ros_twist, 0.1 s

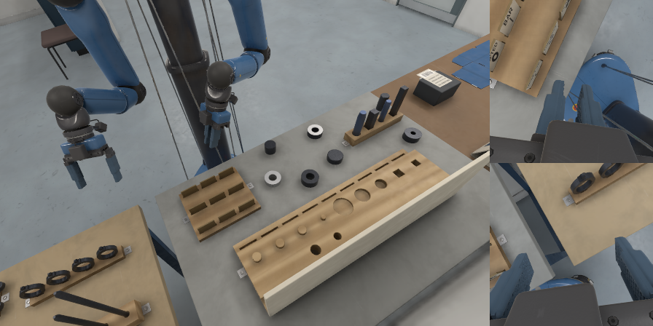R 416 -262 204, 50 0 -87, 0 -100 0, 94. L 290 55 143, 23 -33 -91, -82 -58 0, 18. Base. Camera 886 148 760, -62 0 -79, 15 98 -11

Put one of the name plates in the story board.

right_twist: {linear: {x: 0.000, y: 0.000, z: 0.000}, angular: {x: 0.00, y: 0.00, z: 0.00}}
right_gripper: {position: 0.094}
left_twist: {linear: {x: 0.045, y: -0.003, z: -0.011}, angular: {x: 0.12, y: 0.08, z: -0.09}}
left_gripper: {position: 0.018}
cmd_vel: {linear: {x: 0.000, y: 0.000}, angular: {z: 0.00}}
